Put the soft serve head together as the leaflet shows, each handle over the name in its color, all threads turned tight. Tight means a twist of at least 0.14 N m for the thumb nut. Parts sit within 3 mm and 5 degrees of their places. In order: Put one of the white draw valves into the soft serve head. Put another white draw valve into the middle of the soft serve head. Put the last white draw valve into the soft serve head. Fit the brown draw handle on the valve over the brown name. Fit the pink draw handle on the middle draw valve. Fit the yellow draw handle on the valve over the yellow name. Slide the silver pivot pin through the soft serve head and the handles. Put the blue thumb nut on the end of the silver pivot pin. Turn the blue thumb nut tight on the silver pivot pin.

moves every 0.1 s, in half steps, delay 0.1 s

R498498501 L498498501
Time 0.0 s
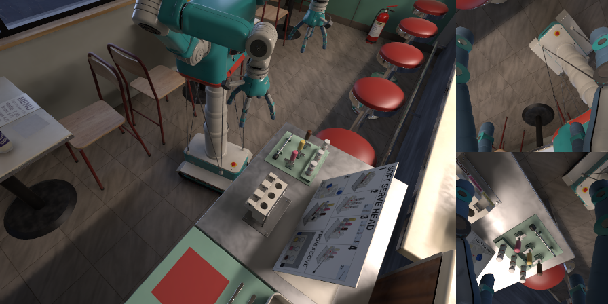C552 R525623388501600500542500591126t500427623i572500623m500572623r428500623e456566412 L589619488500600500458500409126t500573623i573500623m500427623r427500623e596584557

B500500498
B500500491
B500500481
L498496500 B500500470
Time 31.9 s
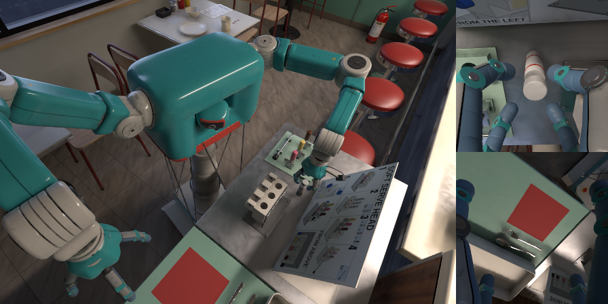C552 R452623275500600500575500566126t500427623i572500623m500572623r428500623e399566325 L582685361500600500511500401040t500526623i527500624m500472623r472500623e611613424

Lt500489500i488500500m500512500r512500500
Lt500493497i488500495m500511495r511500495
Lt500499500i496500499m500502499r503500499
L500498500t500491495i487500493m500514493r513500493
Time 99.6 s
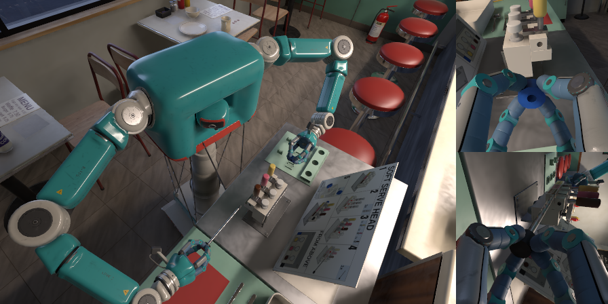C552 R494680298560533573570433473013t500482622i507500617m500508617r480500622e407632295 L568680381436517425441426533018t500515622i516500621m500484621r484500621e617624475

R519500488t499526482i484496488m496483488r536496472 L453502474520490561500i477501486r524501485e504538451
R511500497t499526482i484496488m496483488r536496472 L460502471517494549500i477501486r524501485e501536453
Rt499526482i484496488m496484488r536496472 L466504471515496541500i477501486r524501485e501530455
R500496502t499526482i484496488m496484488r536496472 L475502475510498527500i477501486r524501485e499522463
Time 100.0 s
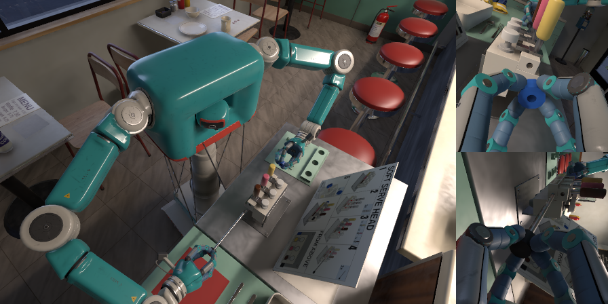C552 R497680296560534573570433473013t500482622i507500617m500508617r480500622e410633295 L559680375437502422473406519018t500515622i516500621m500484621r484500621e618631464

Rt499526482i484496488m496484488r536496472 L483500484506498516500e499514479
Rt499526482i484496488m496484488r536496472
Rt499526482i484495488m496484488r536496471
Rt499526482i484495488m496484488r536496471 L500498502500500500500
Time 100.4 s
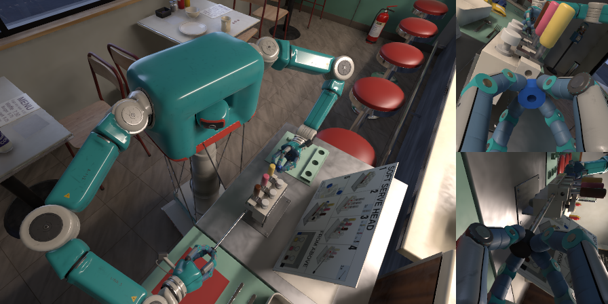C552 R497680296560534573570433473013t500482622i507500617m500508617r480500622e410633295 L557681373438500422480403516018t500515622i516500621m500484621r484500621e618633461

Rt499526482i484495488m496484488r536496471
Rt499526482i484495488m496484488r536496471
Rt499526482i484495488m495484488r536496471
R500496502t499526482i485495488m495484489r536496471
R503490503502500499500t499526482i485495488m495484489r536496471
R509484504503498497500t499526482i485495488m495485489r536496471
R511484505503498495500t499526482i485495488m495485489r536496471
R507488504t499526482i485495489m495485489r536496471
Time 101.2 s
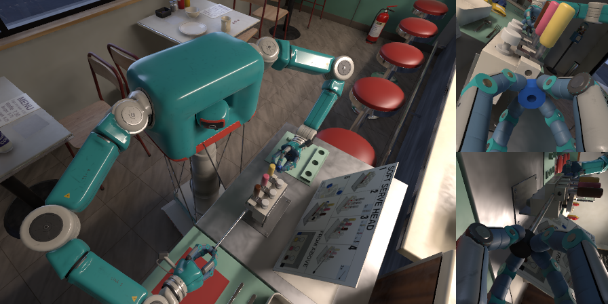C552 R498678296560532574569433473013t500482622i507500617m500508617r480500622e411633294 L557681373437500422480403516018t500515622i516500621m500484621r484500621e618633461

R503492503t499526482i485495489m495485489r536495471
Rt499526482i485495489m495485489r536495471
Rt499526482i485495489m495485489r536495471
Rt499526482i485495489m495485489r536495471
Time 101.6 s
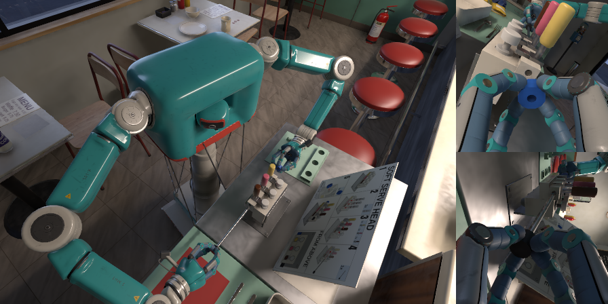C552 R499677297560531574568432472013t500482622i507500617m500508617r480500622e411633294 L557681373437500422480403516018t500515622i516500621m500484621r484500621e618633461

Rt499526482i485494489m495485490r536495471
Rt499526482i485494489m495485490r536495471
Rt499526482i485494489m495485490r536495471
R499496504t499526482i486494489m495486490r536495471
R500496508t499526482i486494489m495486490r536495471
R503496511t499526482i486494489m494486490r536495471
R507496514t499526482i486494490m494486490r536495471
R511498515t499526482i486494490m494486490r536495471
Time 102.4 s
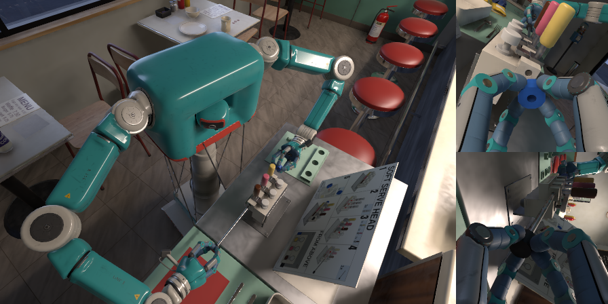C552 R500677298560531574568432472013t500482622i507500617m500508617r480500622e410633294 L557681373437500422480403516018t500515622i516500621m500484621r484500621e618633461

R511498515t499526482i486494490m494486490r536495471
Rt499526482i486494490m494486491r536495471
R501496504t499526482i486494490m494486491r536495471
Rt499526482i486494490m494486491r536495471
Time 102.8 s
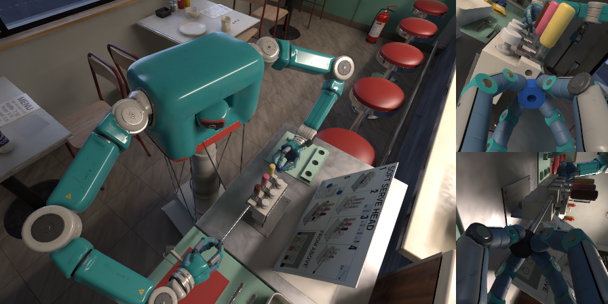C552 R502677301560531574568432472013t500482622i507500617m500508617r480500622e411633294 L557681373437500422480403516018t500515622i516500621m500484621r484500621e618633461

Rt499526482i486494490m494486491r536495471
R500498502t499526482i486493490m494487491r536495471
R510498517t499526482i486493490m494487491r536495471 Li477501486r524501486
R523496532t499526482i486493490m494487491r536494471 Li477501486r524501486
R531496543t499526482i487493490m494487491r536494471 Li477501486r524501486
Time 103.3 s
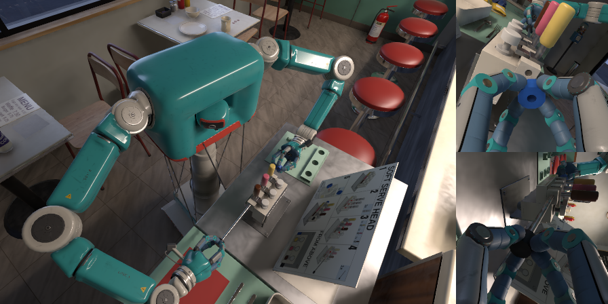C552 R504677304560531574568432472013t500482622i507500617m500508617r480500622e411633294 L557681373437500422480403516018t500515622i516500621m500484621r484500622e618633461

R534498546t499526482i487493490m494487491r536494471 Li477501486r524501485
R536498548503500497500t499526482i487493491m494487491r536494471 Li477501486r524501485
R536498548505500495500t499526482i487493491m493487491r536494471 Li477501486m500524485r523501485
R536498548507500496500t499526482i487493491m493487491r536494471 Li477501486r523501485
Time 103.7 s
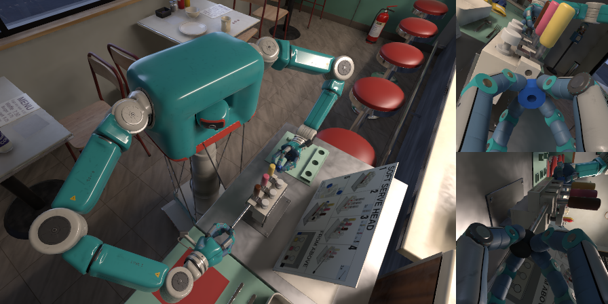C552 R512677314561528574567432471013t500482622i507500617m500508617r480500622e414636294 L557681373437500422480403516018t500515622i516500621m500484621r484500622e618633461

R536498548508500494500t499526482i487493491m493487492r536494471 Li477501486r523501485
R535498550508500494500t499526482i487493491m493487492r536494471 Li477501486r523501486
R536498548508500494500t499526482i487493491m493487491r536494471 Li477501486r523501486
R532496547508498494500t500525483i480500483m500479482r535500475 Li477501486r523501486
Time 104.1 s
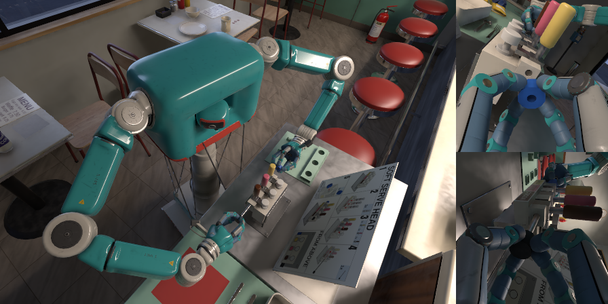C552 R518677321562522575565431467013t500482621i507500617m500508617r480500621e418640294 L557681373437500422479403516018t500515622i516500621m500484621r484500622e618633461

R537494557505498495500 L501498504i477501486r523501486
R538494555505498497500 Li477501486r523501486
R526496537t500518489i482500486m500481486r527500480 Li477501486r523501486
R514494526 Li477501486r523501486
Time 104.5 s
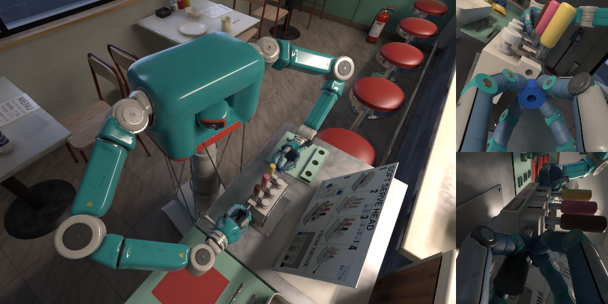C552 R523677328562519576563431466001t500491616i505500614m500506615r488500618e422643294 L557681373437500422480403516018t500515622i516500621m500484621r484500622e618633461

R518494529 Li477501486r523501486
R516494529 Li477501486r523501486
Li477501486r523501486
Li477501486r523501486
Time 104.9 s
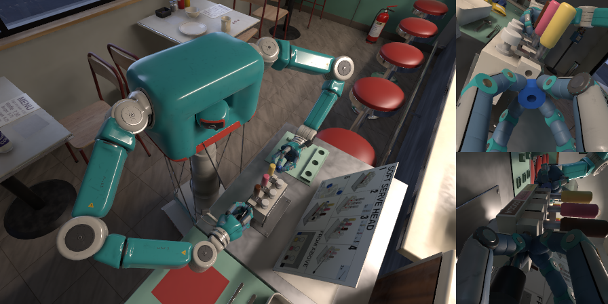C552 R524677330562519576563431466000t500492617i505500615m500505615r488500618e423643294 L557681373437500422480403516018t500515622i516500621m500484621r484500622e618633461

Li477501486r523501486
Li477501486r523501486
Li477501486r523501486
Li477501486r523501486
R510494519 Li477501486r523501486
R513494522 Li477501486r523501486
R515494524 Li477501486r523501486
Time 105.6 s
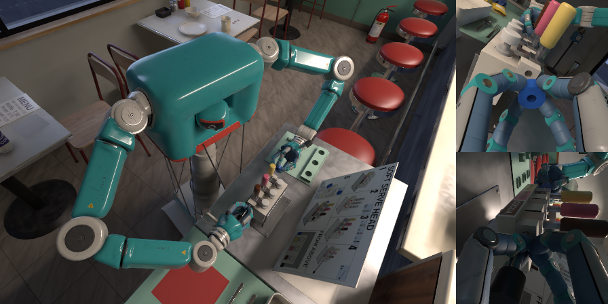C552 R525677330562519576563431466000t500492617i505500615m500505615r488500618e423643294 L557681373437500422479403516018t500515622i516500621m500484621r484500622e618633461

R513494524 Li477501486r523501486
Li477501486r523501486
R510494519 Li477501486r523501486
Li477501486r523501486
Li477502486r523502486
Li477502486r523502486
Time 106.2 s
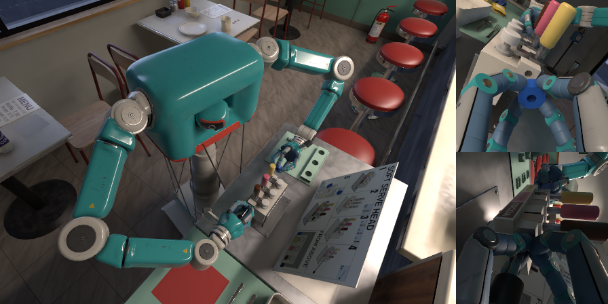C552 R525677331562519576563431466000t500492617i505500615m500505615r487500618e424644294 L557681373437500422479403516018t500515622i516500621m500484621r484500622e618633461

Li477502486r523502486
R508496516500498498500m500481485 L501496504500498502500i477502486r523502486
R505496512t500509494i489500492m500488491r521500487 L490496508500486508500i477502486r523502486
R502496507t500494502i506500503m500505502r502500499 L477496511500470516500i477502486r523502486
R499496504t500482505i521500507m500521507r486500504 L466496514500458525500i477502486r523502486
R498498501t500479506i523500508m500522507r483500505 L461494515500452527500i477502486r523502486e455602557
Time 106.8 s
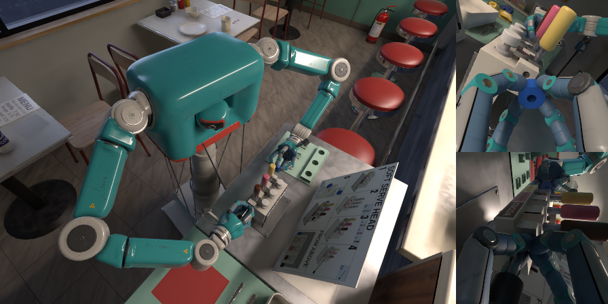C552 R526677331562519576563430466005t500490618i507500616m500508616r488500618e424644294 L554680373450495414486402514018t500515622i516500621m500484621r484500622e614644470

Rt500480505r480500505 L460494513502450527500i477502486r523502486e446604542
Rt500492502r490500503 L457494506502448527500i477502486r523502486e437608521
Rt500499500r497500501 L458494496501448529500i477502486r523502486e424614498
R497498497r501500500 L457494483503448528500i477502486r523502486e411616478
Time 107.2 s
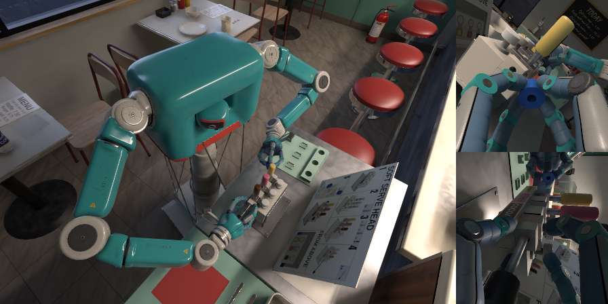C552 R525677331562519576563430466045t500469624i527500623m500527623r470500624e424644294 L546679375487489401502401510018t500515622i516500621m500484621r484500622e601667475

R492502490505500497500 L456494471504450526500i477502486r523502486e393614457
R488506481510498492500 L456492460502452525500i477502486r523502486
R485508478513498489500 L467492457501462521500i477502486r523502486
R483506477511498490500 L479492460500472516500i477502486r523502486
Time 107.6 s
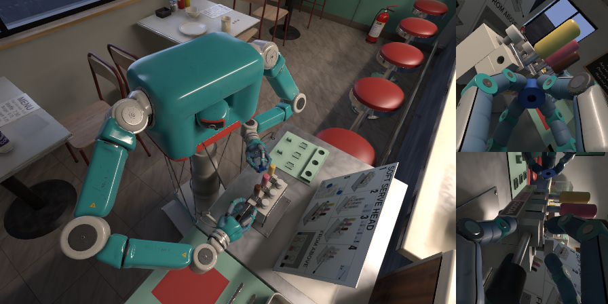C552 R524678328562513578561430463044t500471623i528500623m500528623r471500623e423648296 L538679368524492403518402512018t500515622i516500621m500484621r484500622e578689465

R484504480508500492500 L491494471500484510500i477502486r523502486
R484502480508500494500 L497496481501492504500i477502486r523502486
R483502477507498496500 Li477502486r523502486
R483502477507498496500 L500496498500498500500i477502486r523502486
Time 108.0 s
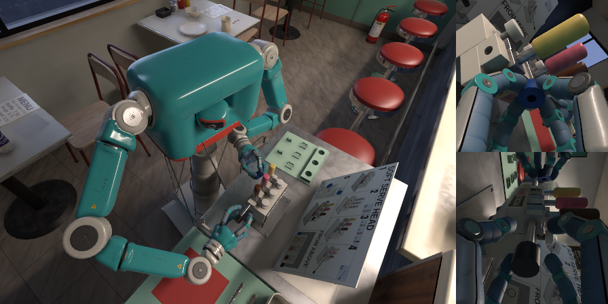C552 R520679323562504579557429459044t500471623i528500623m500528623r471500623e422651297 L536678362535495406522404514018t500515622i516500621m500484621r484500622e570692460

R486502482505500495500 Li477502486r523502485
R489502487503500497500 Li477502486r523502485
Li477502486r523502486
R499498498 Li477502486r523502486
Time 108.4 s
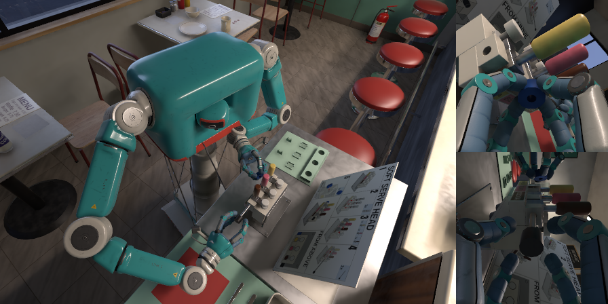C552 R518680319561500579556429457044t500471623i528500623m500528623r471500623e421652298 L537678362536495407522404514018t500515622i516500621m500484621r484500621e570692460

Li477502486r523502486
Li477502486r523502485
Li477502486r523502485
Li477502486r523502486
Rt500503500i497500500m500498501r504500500 Li477502486r523502486
R500496502t500512500i488500500m500489501r512500500 L499500498i477502486r523502486
R500496502500500498500t500512500r513500500 L499504496i477502486r523502485
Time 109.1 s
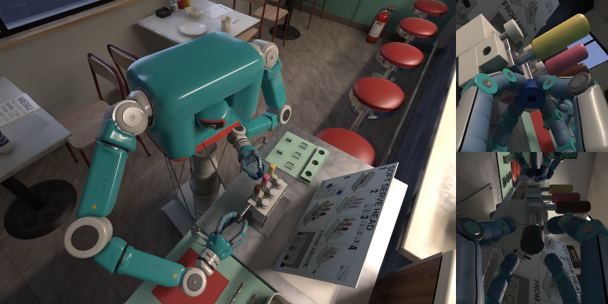C552 R518680319561500579556429457042t500472623i527500623m500528623r473500623e421652298 L537678362536495407522404514018t500515622i516500621m500484621r484500622e570692460

R500498502t500512500i487500500m500487500r513500500 L501502494i477502486r523502485
R500498502500500500500t500507497i490500496m500489495r511500495 L503500495i477502486r523502486
Rt500516491i477500487m500476486r523500486 L505498495i477502486r523502486
Rt500519488i472500481m500473482r527500482 L505498495i477502486r523502486
